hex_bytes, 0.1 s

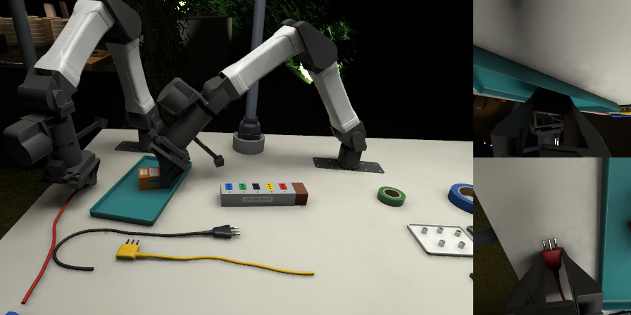R -341 410 657, -1 99 16, 100 2 -8, 34. L -155 405 670, -63 75 -19, 26 -3 -96, 50. Camera 423, 2 45 89, 100 -5 0

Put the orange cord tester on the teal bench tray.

800800800800800800AF77F97FF8068007F180078E
